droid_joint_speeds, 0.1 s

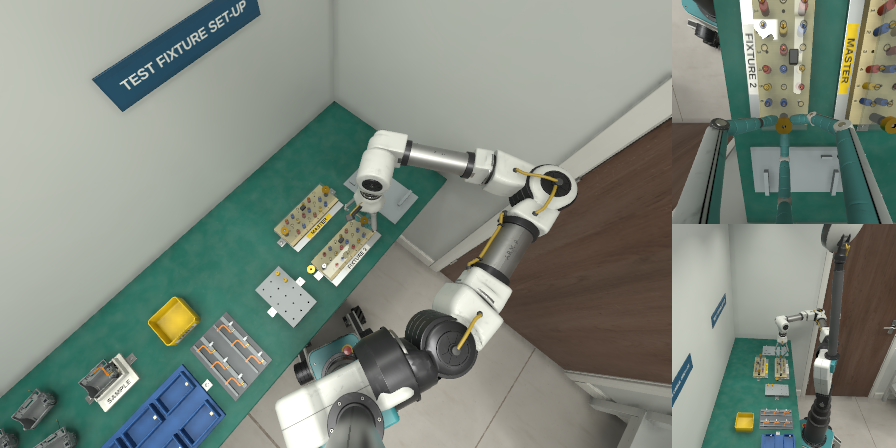R joints 112 68 -103 120 -85 88 -123, 431 -256 61, 0 0 -100, 99 -11 0, 19, tips 0 -16 198, 14 8 199, -12 8 198. Torso joints 242. Base. Camera 150 -33 939, 33 -15 -93, -42 -91 0

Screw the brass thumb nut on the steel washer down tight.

[-0.03, -0.01, 0.02, 0.00, -0.01, 0.00, 2.07, 0.97, 0.000, 0.000, 0.000, 0.000, 0.000, 0.000, 0.000, 0.000, 0.000, 0.004, 0.000, 0.000, 0.00]
